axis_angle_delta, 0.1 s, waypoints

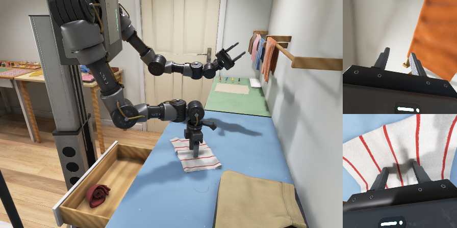R 477 -138 814, 0 0 -100, 15 -99 0, 62. L 748 191 1234, 66 -35 66, 64 -20 -74, 51. Base. Camera 337 -1000 1410, 4 91 -42, 100 -4 0

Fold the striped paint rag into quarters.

right position: -0.1 0.0 -0.4; rotation: -0.68 0.73 -0.05 0.1; gripper: 5.6
left position: 0.0 0.0 -0.1
base: 0.0 0.0 0.0
